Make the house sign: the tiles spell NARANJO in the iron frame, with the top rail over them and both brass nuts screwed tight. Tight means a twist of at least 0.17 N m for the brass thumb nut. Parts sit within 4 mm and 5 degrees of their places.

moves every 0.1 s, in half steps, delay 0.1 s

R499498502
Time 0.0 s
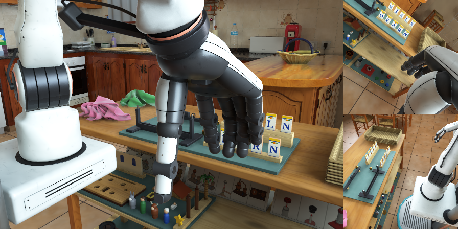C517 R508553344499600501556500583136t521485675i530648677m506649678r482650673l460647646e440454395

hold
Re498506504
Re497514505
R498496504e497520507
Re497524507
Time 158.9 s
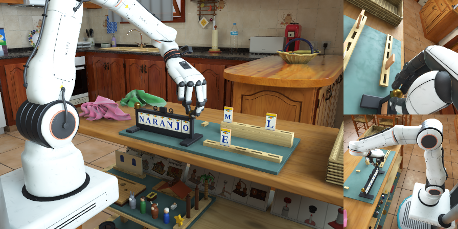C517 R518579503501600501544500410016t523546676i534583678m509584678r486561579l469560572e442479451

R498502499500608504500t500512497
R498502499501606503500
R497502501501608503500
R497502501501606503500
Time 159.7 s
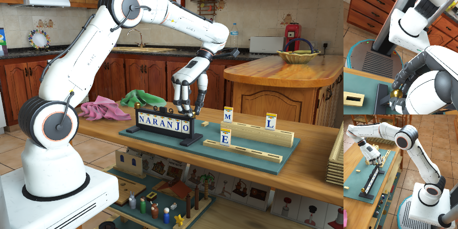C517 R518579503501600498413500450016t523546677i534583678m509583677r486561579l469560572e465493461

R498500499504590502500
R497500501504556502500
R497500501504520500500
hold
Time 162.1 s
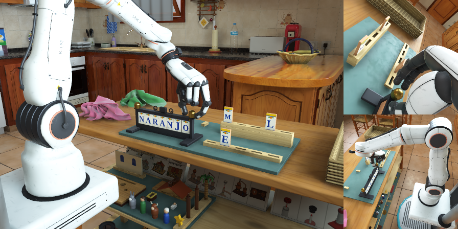C517 R518580504498600499588501452037t521537677i534596678m509596678r486558593l470556585e434474440

R498496499502412496500
R499496497502420496500
R499496497503434499500
R499496497503450499500
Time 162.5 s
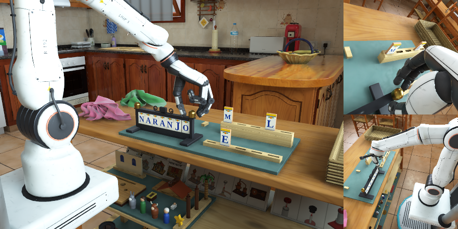C517 R518580504499600498599501514037t521537677i534596678m509596678r486557594l470556585e424472425

R501496498503462499500
R501498498503466499500
R501498498503466499500
R501496498503466499500
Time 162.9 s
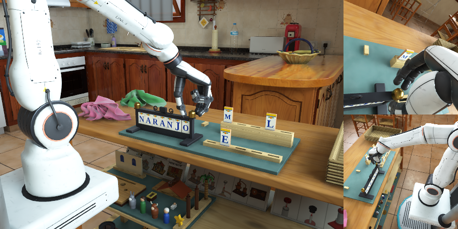C517 R517580504499600499590501543037t521537677i534596678m509596678r486557594l470556585e421472422

R501496498503468499500
R501498498503468499500
R501498498502466501500
R501498498502466501500
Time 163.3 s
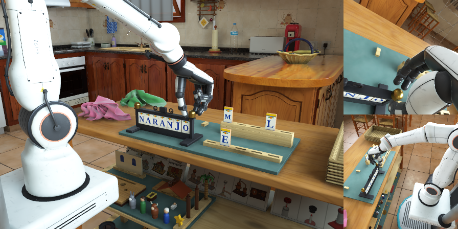C517 R518579504500600499577500564037t521537677i534596678m509596678r486557594l470556585e420472421

R501498498502468501500
R500498500500468500500
R500498500500468500500
R501500498502464501500
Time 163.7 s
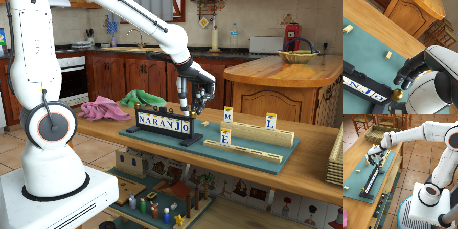C517 R518579504500600499559501581037t521537677i534596678m509596678r486557594l470556585e422472423

R501498498502454501500
R500498500502448501500
R502498501502446501500
R500500500501440503500
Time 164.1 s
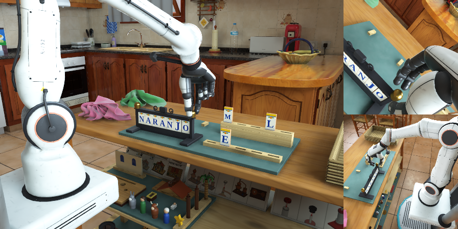C517 R518579504501600500527500596037t521537677i534596678m509596678r486557594l470556585e428472426

R501500498499428502500
R501500498499416502500
R501500498498406504500
R501500498498400504500
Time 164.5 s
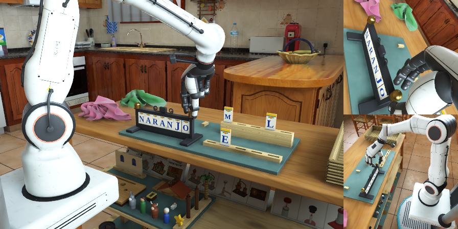C517 R518579504502600501471500596037t521537677i534596678m509596678r486557594l470556585e442475432

R500500500496396503500
R498502499496396503500
R500502500496424505500
R500500500496468505500
